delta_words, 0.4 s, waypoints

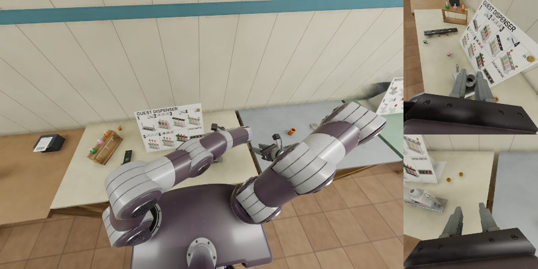R 320 682 374, -34 69 64, 89 0 46, 38. L 11 600 385, -73 61 30, 38 0 93, 23. Base. Camera 1708, 0 82 57, 100 0 0

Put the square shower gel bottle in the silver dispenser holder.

R down 1 tipaway 0 L down 80 tipaway 0 close 22 B500500500
